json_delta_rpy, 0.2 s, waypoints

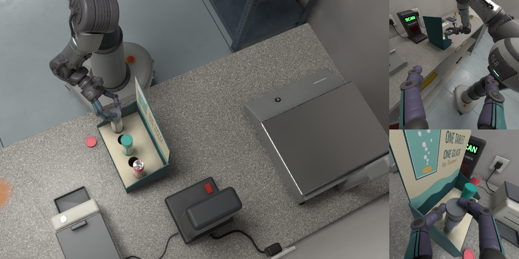R 259 -435 153, 88 -34 -34, -23 -92 32, 19, tips 0 -15 96, 8 10 96, -8 20 97. L 298 71 373, -18 -83 -53, -98 21 1, 83, tips 0 50 96, 8 -49 97, -8 -49 97. Camera 487 -801 1239, -2 34 -94, 95 31 10

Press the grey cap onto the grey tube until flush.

{"right": {"position": {"x": 0.5, "y": -0.6, "z": -1.4}, "rotation": {"roll": 0.6, "pitch": 0.0, "yaw": 0.0}, "grip": 0.04, "thumb": {"thumb_x": 0.0, "thumb_y": 7.2, "thumb_z": -2.1}, "index": {"index_x": 0.0, "index_y": 0.0, "index_z": -0.1}, "middle": {"middle_x": 0.0, "middle_y": -9.8, "middle_z": -2.2}}, "left": {"position": {"x": 0.0, "y": 0.1, "z": -0.1}}}
